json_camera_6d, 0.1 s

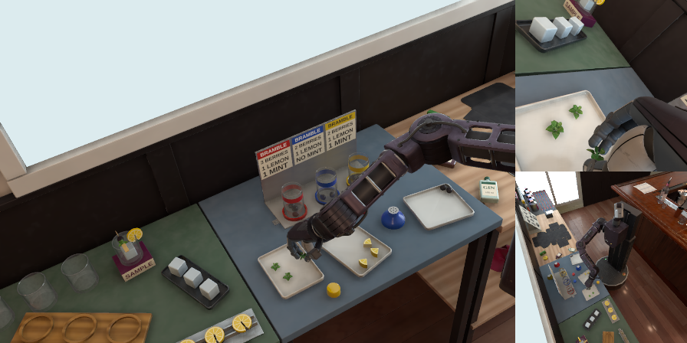R 108 201 1171, 14 75 64, -76 -33 55, 12, tips 13 27 104, 20 51 105, 5 52 105, -8 34 53, -18 33 48. Base. Camera 966, -14 -75 -64
{"arm": {"position": [0.108, 0.201, 1.171], "rotation": [-0.630, 0.571, -0.527, -0.764, -0.330, 0.555], "gripper": 0.012, "thumb": [0.013, 0.027, 0.104], "index": [0.020, 0.051, 0.105], "middle": [0.005, 0.052, 0.105], "ring": [-0.008, 0.034, 0.053], "little": [-0.018, 0.033, 0.048]}, "base": [0.000, 0.000, 0.000]}

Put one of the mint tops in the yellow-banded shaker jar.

{"arm": {"position": [0.107, 0.201, 1.171], "rotation": [-0.629, 0.571, -0.526, -0.764, -0.330, 0.555], "gripper": 0.005, "thumb": [0.013, 0.030, 0.104], "index": [0.020, 0.048, 0.105], "middle": [0.005, 0.048, 0.105], "ring": [-0.008, 0.034, 0.055], "little": [-0.018, 0.033, 0.050]}, "base": [0.000, 0.000, 0.000]}
